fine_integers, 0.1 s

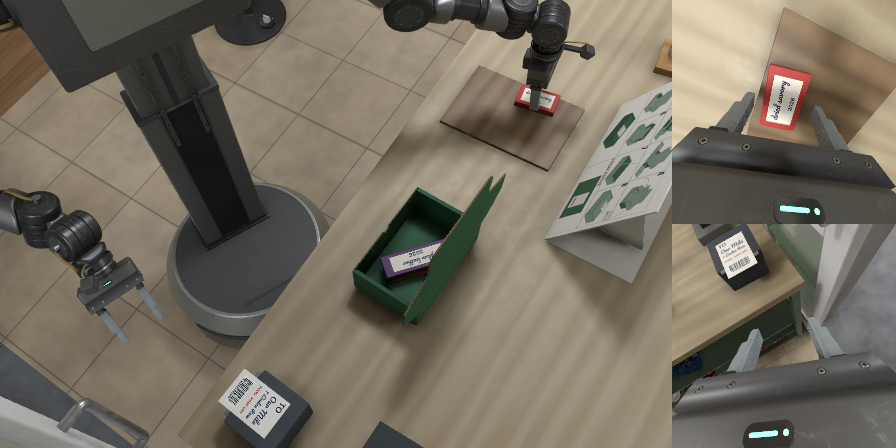R 420 -280 136, 71 8 -70, 10 -99 0, 64. L 352 742 53, 7 5 -100, 56 -83 0, 78. Base. Camera 1010 -88 1265, -45 18 -88, 51 86 -8
42043,-27983,13562,-28503,-1420,-12071,6433,35208,74189,5339,-29778,-9041,-1308,7836,0,0,0

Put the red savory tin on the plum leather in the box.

42051,-27976,13564,-28506,-1422,-12068,6433,35170,74326,3121,-29762,-8958,-1271,7836,-9,0,-4
